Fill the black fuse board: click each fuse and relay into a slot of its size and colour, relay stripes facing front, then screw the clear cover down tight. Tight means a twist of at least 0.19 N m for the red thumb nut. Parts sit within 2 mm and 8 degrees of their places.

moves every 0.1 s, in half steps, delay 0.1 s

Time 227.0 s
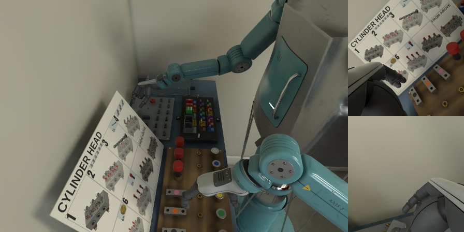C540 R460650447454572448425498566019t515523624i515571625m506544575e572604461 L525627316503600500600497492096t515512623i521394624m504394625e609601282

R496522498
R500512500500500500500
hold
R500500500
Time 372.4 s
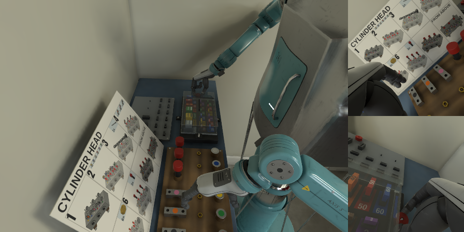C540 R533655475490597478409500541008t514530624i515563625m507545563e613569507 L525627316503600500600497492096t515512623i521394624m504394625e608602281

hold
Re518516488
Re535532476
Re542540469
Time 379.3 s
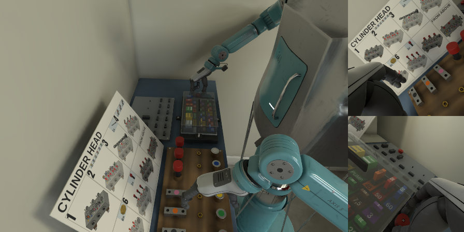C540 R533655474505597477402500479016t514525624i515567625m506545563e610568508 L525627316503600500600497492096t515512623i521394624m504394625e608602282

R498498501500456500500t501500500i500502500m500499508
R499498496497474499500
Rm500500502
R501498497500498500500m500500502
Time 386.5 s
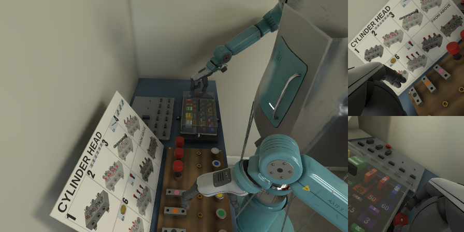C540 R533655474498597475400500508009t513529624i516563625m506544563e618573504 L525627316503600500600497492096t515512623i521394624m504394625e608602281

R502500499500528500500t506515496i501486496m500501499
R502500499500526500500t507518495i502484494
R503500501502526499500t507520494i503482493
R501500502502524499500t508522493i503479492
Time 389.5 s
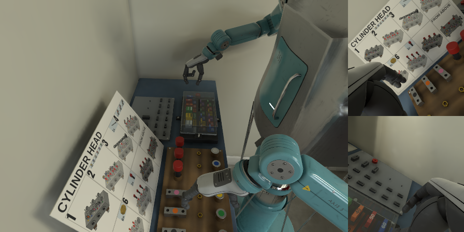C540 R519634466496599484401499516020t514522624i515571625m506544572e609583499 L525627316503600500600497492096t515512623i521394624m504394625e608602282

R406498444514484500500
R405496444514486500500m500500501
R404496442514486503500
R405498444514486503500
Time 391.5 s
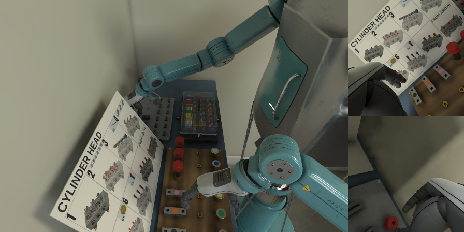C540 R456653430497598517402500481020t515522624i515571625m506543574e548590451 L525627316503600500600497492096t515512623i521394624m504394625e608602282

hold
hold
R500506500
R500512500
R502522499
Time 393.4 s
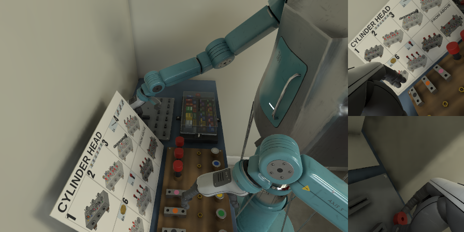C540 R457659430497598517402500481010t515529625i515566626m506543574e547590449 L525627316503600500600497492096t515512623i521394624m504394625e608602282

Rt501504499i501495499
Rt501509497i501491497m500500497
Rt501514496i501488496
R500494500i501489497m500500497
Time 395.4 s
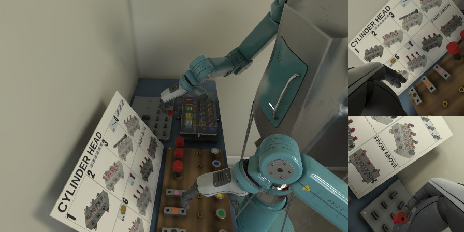C540 R504635412499599517400500499009t515530624i516564625m507545563e573605460 L525627316503600500600497492096t515512623i521394624m504394625e608602281

R596500463502510499500
R592510464500510500500
R582530468500508500500
R557548478502506499500
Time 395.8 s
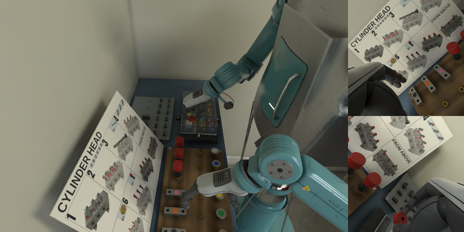C540 R524638405500599517400499506009t515530624i516564625m507545563e584610456 L525627316503600500600497492096t515512623i521394624m504394625e608602281

R526560489e524506500
R505556497499500498500
R498540501
R499520503
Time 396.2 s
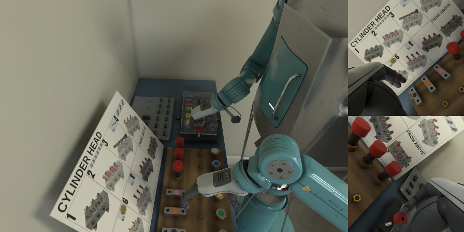C540 R527648403501599517400500507009t515530624i516564625m507545563e588610456 L525627316503600500600497492096t515512623i521394624m504394625e608602281

R501508502
R500502500
hold
hold
hold
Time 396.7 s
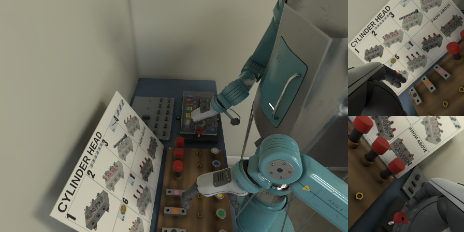C540 R527649404501599517400500507009t515530624i516564625m507545563e589610456 L525627316503600500600497492096t515512623i521394624m504394625e608602281

R500502500
R503504501500502500500
R503506501
R500506500
R500506500
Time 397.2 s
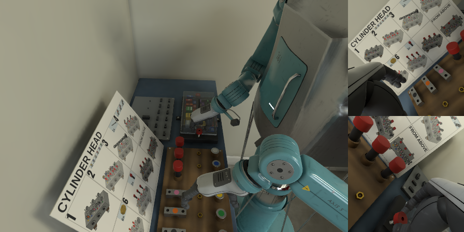C540 R528650404502599517400500508009t515530624i516564625m507545563e589610456 L525627316503600500600497492096t515512623i521394624m504394625e608602281

hold
hold
R500502500
hold
hold
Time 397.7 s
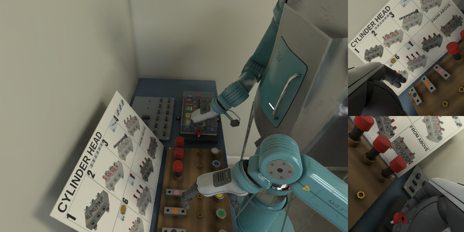C540 R528651404502599517400500508009t515530624i516564625m507545563e589611456 L525627316503600500600497492096t515512623i521394624m504394625e608602281

R500504500
R500508500
R500510500
R500508500
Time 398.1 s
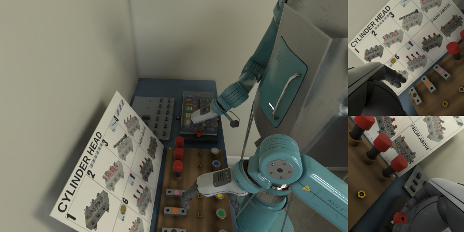C540 R528652404502599517400500508009t515530624i516564625m507545563e590611456 L525627316503600500600497492096t515512623i521394624m504394625e608602281

R500506500
R500504500
hold
hold
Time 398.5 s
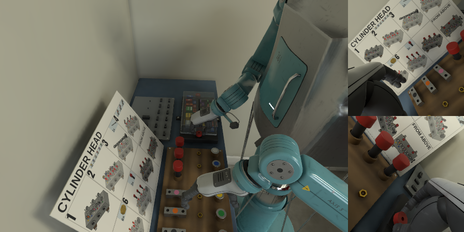C540 R528653404502599517400500508009t515530624i516564625m507545563e590611456 L525627316503600500600497492096t515512623i521394624m504394625e608602281

R500500500
hold
Rt501509498i501491498
R497504502504500495500t500503499i500497499
R493506505508502490500t500499500i500501500
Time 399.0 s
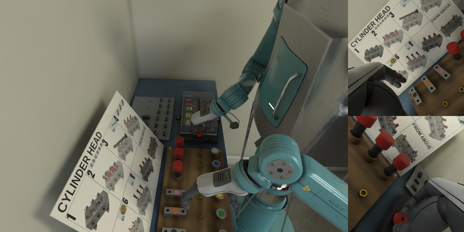C540 R528654404503598518400502508010t515530624i515564625m507545563e589611456 L525627316503600500600497492096t515512623i521394624m504394625e608602281

R482504510504502492500t500499500
R473502514t499499500i500503500
R478500507t499501499i500503500
R489500495
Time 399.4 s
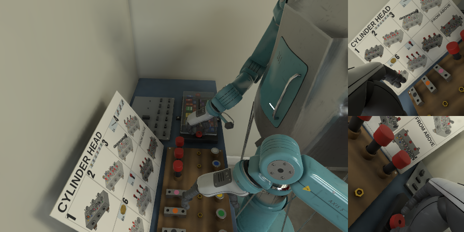C540 R525654405507598520401505509021t516520625i515566625m507545563e587610455 L525627316503600500600497492096t515512623i521394624m504394625e608602281

R490500485t499509498
R486498480t500511498
R479498480t502513498
R471498483t504516498
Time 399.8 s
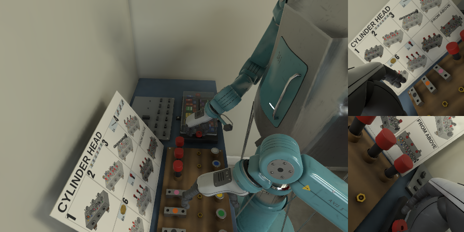C540 R524655402507598520401506509025t513516625i515568625m507545563e585611451 L525627316503600500600497492096t515512623i521394624m504394625e608602282

R471498483501500502500t503518497
R485498481t500518497e481498484
R536500478t499506499m500500502e511504495
R577498481t499495501i500501500m500499506
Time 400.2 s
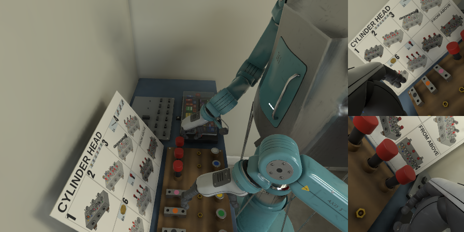C540 R523654398507598520401505509007t516534622i515568625m507545563e583611448 L525627316503600500600497492096t515512623i521394624m504394625e608602281

R566500501t499491502
R527500522m500500506
R499500527m500500503
R492500520
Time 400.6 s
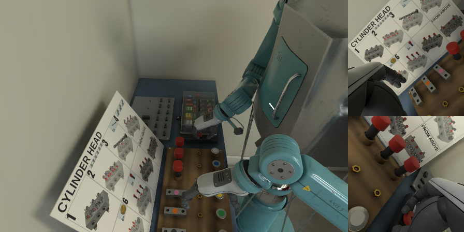C540 R531654400506598520400505509015t515526624i516568625m507544570e589611452 L525627316503600500600497492096t515512623i521394624m504394625e608602281

R494502523m500500504
R498502528i498501500
R503502529i498499500
R503504522i498496500
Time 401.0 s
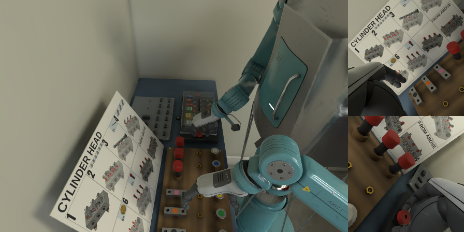C540 R530654403506598520400505509018t515525624i515573626m507544573e589611454 L525627316503600500600497492096t515512623i521394624m504394625e608602281

R480502514i499494499
R456502511i500493499
R461502503
R481502494i500499500m499500501
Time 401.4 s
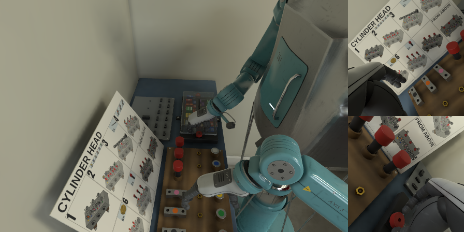C540 R525654405507598520400505508020t514521625i515568625m507543573e587610455 L525627316503600500600497492096t515512623i521394624m504394625e608602281

R490502485i500501500
R488502479t503509499
R479500480t505511499
R471500483t505513499
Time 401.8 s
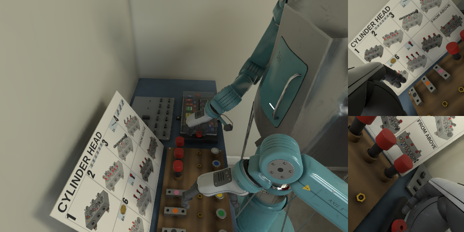C540 R523654402507598520401506509025t514516625i515569625m506543574e585611451 L525627316503600500600497492096t515512623i521394624m504394625e608602282

R471500483t503515498e474496484
R485500481t500516497
R534500479t499509498
R579500480t498498500
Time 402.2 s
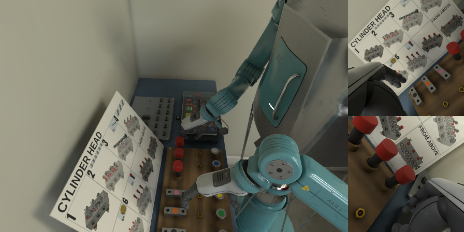C540 R523654398507598520401505509009t517532623i515569625m506543574e583611448 L525627316503600500600497492096t515512623i521394624m504394625e608602281

R565500499t498494501
R526500521t498493501
R499500527t499496501
R493500522
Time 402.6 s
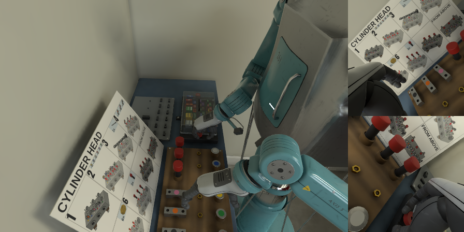C540 R531654399506598520400505508015t515526624i516568625m506543574e589612452 L525627316503600500600497492096t515512623i521394624m504394625e608602281

R493500525
R496502529
R503504529
R503502522
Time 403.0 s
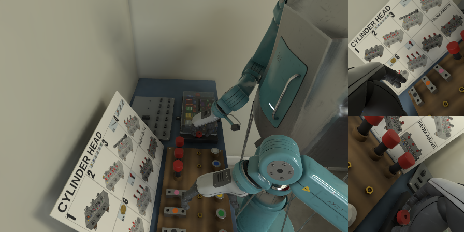C540 R530654404506598520400505509018t515525624i515573626m506543574e590611455 L525627316503600500600497492096t515512623i521394624m504394625e608602281

R479502512i500494500
R455502509i500493499m501500500e467494498
R462502502i500496500
R482500495i500499500m501501501
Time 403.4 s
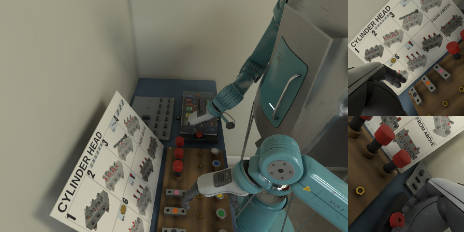C540 R525654405507598521400505508021t514519625i515568625m506543573e586610455 L525627316503600500600497492096t515512623i521394624m504394625e608602281

R494500495i500501500
Rt502508499
Rt503509499
Rt504510499
R493500497t505512499
R489500488t505512498
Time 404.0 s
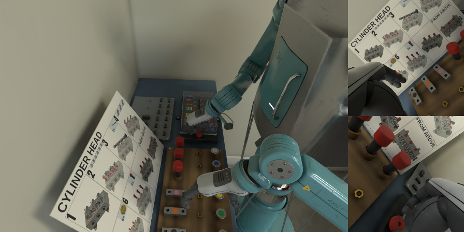C540 R525654405507598521401505509022t512519625i515569625m507544574e586610455 L525627316503600500600497492096t515512623i521394624m504394625e608602282

R484498480t506513498
R476498480t506515498
R470498484t505517497
R473500485t502517497
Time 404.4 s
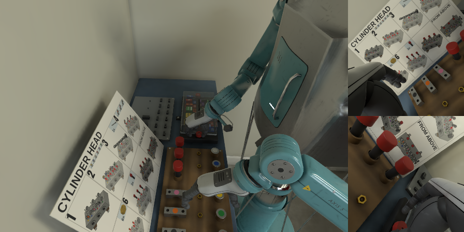C540 R523654401507598520401505509022t517519625i515569625m507544574e584610452 L525627316503600500600497492096t515512623i521394624m504394625e608602281

R488500482t499511497
R536500475t497497501
R577500478t496491502
R564500502e536506517
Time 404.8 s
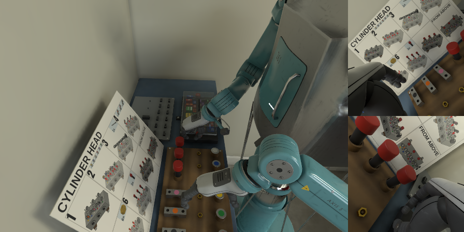C540 R525654397507598520401505509008t518533623i515569625m507544574e586612448 L525627316503600500600497492096t515512623i521394624m504394625e608602281

R526500524t498494501e515498529
R499500527
R492500520
R494502526
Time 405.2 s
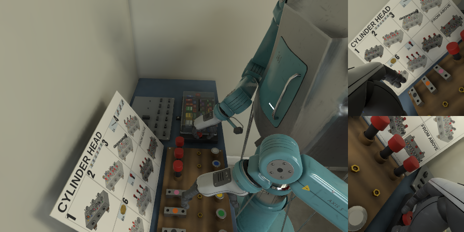C540 R531654400506598520400505508016t515525624i516568625m507544574e588611453 L525627316503600500600497492096t515512623i521394624m504394625e608602281

R497502531
R503504529
R502502521
R479502512i500494499
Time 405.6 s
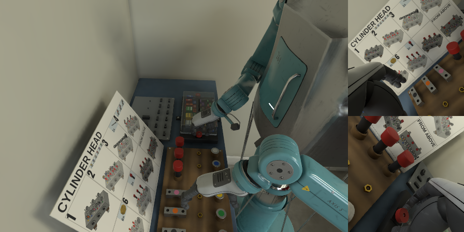C540 R530654405506598520400505509018t515525624i515573626m507544574e589610456 L525627316503600500600497492096t515512623i521394624m504394625e608602282

R455502512i500493499m499500500
R462502504i500496500
R482502495i500500501
R490500485t501507499i500501500
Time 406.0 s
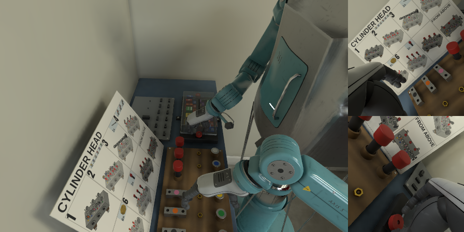C540 R525654405507598521400505508022t514518625i515568625m506543574e586610455 L525627316503600500600497492096t515512623i521394624m504394625e608602282

R487500477t502509499
R478500479t504511499
R471498483t505513499
R473498485t504515498
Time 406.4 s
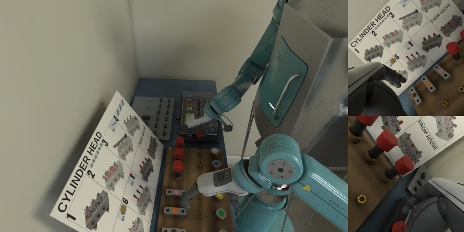C540 R523655402507598520401506509025t513516625i515568625m506544574e584610451 L525627316503600500600497492096t515512623i521394624m504394625e608602282

R485500481t501516497
R533500477t499509498e512504492
R577500478t498498500e537508504
R564500502t498494501
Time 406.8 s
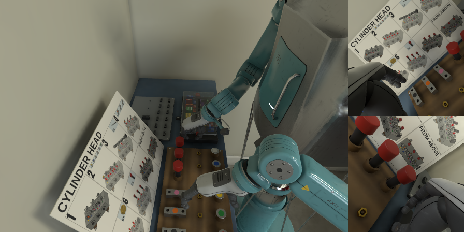C540 R525654397507598520401505509009t517532623i515569625m506544574e586611449 L525627316503600500600497492096t515512623i521394624m504394625e608602282

R527502522t498493501
R499502527t499496501
R490500521
R493500525
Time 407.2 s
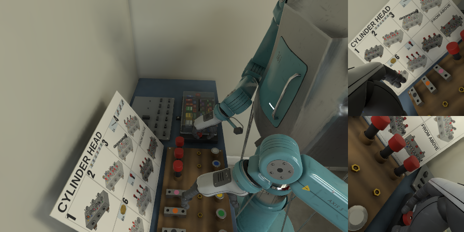C540 R531654400506598520400505508015t515525624i516568625m506544574e588611453 L525627316503600500600497492096t515512623i521394624m504394625e608602281

R497500531
R501502530i498499500
R502502521
R479502512i499494500
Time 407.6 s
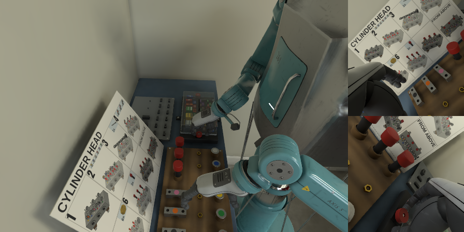C540 R530654405506598520400505509019t515525624i515574626m506544574e589610456 L525627316503600500600497492096t515512623i521394624m504394625e608602282

R455502509i500493499m501500500
R461502503i500496499
R482502495i500499500
R494500495t501507499i500501500
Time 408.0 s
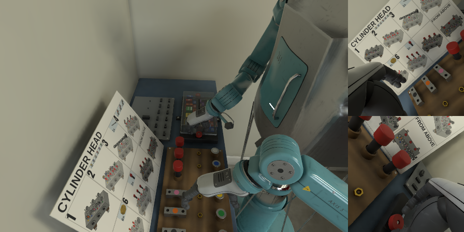C540 R525655405507598521400505508022t514518625i515567625m507543574e586610455 L525627316503600500600497492096t515512623i521394624m504394625e608602282

Rt502509499m500501501
Rt503510499
Rt504511499
R493500497t505512498
R489500488t505513498
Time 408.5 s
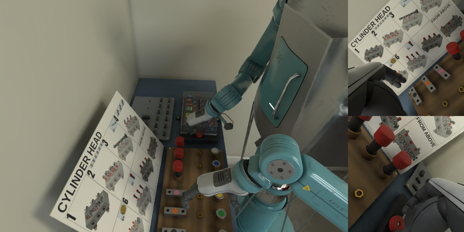C540 R525655405507598521401505509022t512519625i515569625m507544575e586610455 L525627316503600500600497492096t515512623i521394624m504394625e608602282

R484498480t505514498
R476498480t506516498
R470498484t505517497
R471500486t502518497
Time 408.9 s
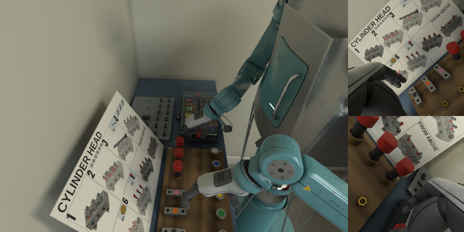C540 R522654401507598520401505509016t520526624i515569625m507544575e583610450 L525627316503600500600497492096t515512623i521394624m504394625e608602281

R486500483t499512497
R536500475t497497501e512504492
R577500478t496491502
R564500502t497489502
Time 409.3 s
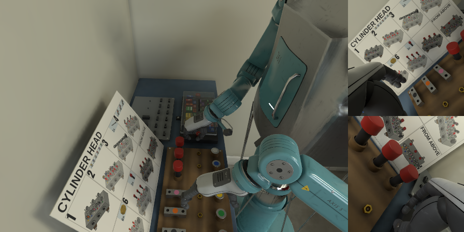C540 R525655397507598520401505509007t518534623i515569625m507544575e583611448 L525627316503600500600497492096t515512623i521394624m504394625e608602282

R527500522
R501500526
R491500523
R494502526
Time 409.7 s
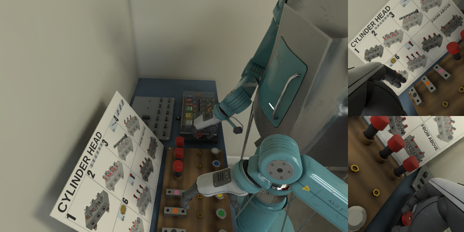C540 R530654400506598520400505508016t515525624i516569625m507544575e588611453 L525627315503600500600497492096t515512623i521394624m504394625e608602281

R499502530
R503504529
R502504521i500494499
R479502512i500493499
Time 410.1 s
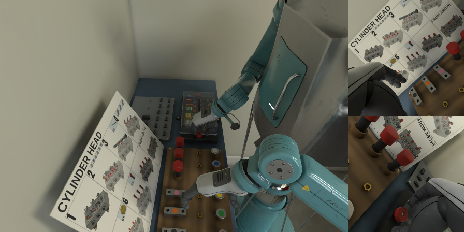C540 R530654405506598520400505508019t515525624i515573626m506544575e589610456 L525627316503600500600497492096t515512623i521394624m504394625e608602282

R455502512m500499500
R462502504
R482502495i500500501
R488500486t500507499i500501500m499501500
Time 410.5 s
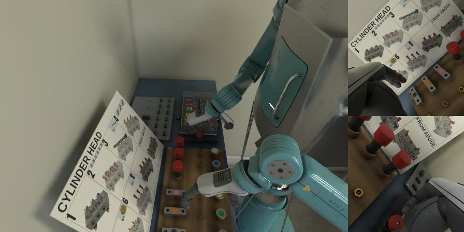C540 R525655405507598521400505508022t514518625i515567625m507543574e586610455 L525627316503600500600497492096t515512623i521394624m504394625e608602281

R485500479t501509499
R478500479t503511499m500501500
R471498483t505514499e475496485
R473498485t504516498
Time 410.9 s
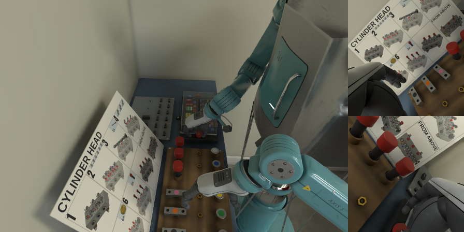C540 R522655401507598520401505509024t516517625i515568625m506544574e583610451 L525627316503600500600497492096t515512623i521394624m504394625e608602282

R485500481t501517498
R533500477t499511498
R576500480t499498500
R566500501t498493501
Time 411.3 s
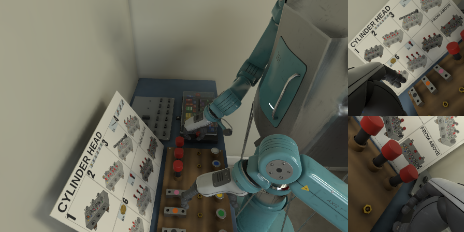C540 R525655397507598520401505509008t517533623i515568625m506544574e583610448 L525627316503600500600497492096t515512623i521394624m504394625e608602282

R527500522
R499502527
R490502521
R494502526
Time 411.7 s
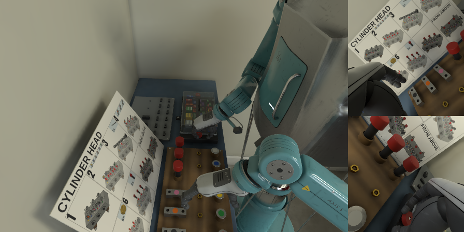C540 R530654400506598520400505508015t515526624i516568625m506544574e588611453 L525627315503600500600497492096t515512623i521394624m504394625e608602281

R499502530i499501500
R503502529
R504502519i499495500e498496518
R479502512i500494500
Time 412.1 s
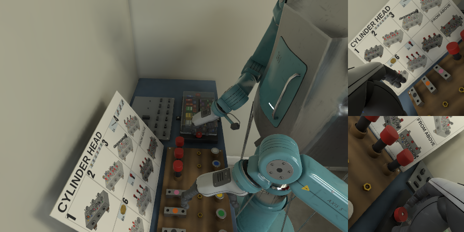C540 R530654405506598520400505508018t515525624i515574626m506544574e589610457 L525627316503600500600497492096t515512623i521394624m504394625e608602282

R454502510i500493500
R462502504
R483502497i500500499m500500501
R492500496
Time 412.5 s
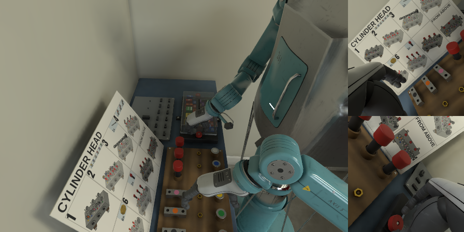C540 R525655405507598521400505508022t514519625i515567626m506543574e585610456 L525627316503600500600497492096t515512623i521394624m504394625e608602281

Rt502509499i500501500
R493500497t503510499
Rt504511499
R495500496498498501500t505513499
R498500497501490502500t505514498
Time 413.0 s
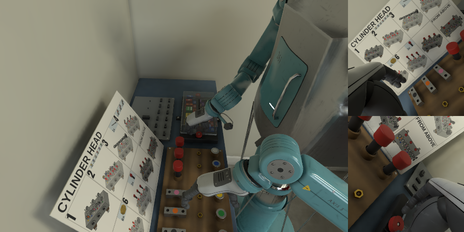C540 R525655405507598520400505508022t513519625i515569626m506543575e585610455 L525627316503600500600497492096t515512623i521394624m504394625e608602282

R502500496503478505500t505515498
R504500495506468505500t506515498
R505502494507462507500t505514498
R508502494507458507500t505512498
